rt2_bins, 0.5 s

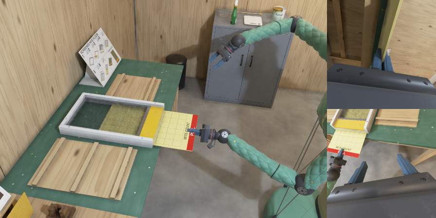R 782 -376 256, 65 29 -70, 41 -91 0, 80. L 867 26 7, 100 1 1, -1 0 100, 4. Base. Camera 777 1387 1244, 14 -77 -62, -98 -19 2

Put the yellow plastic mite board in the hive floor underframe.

0 128 128 128 128 128 128 69 205 128 127 128 128 128 255 128 128 128
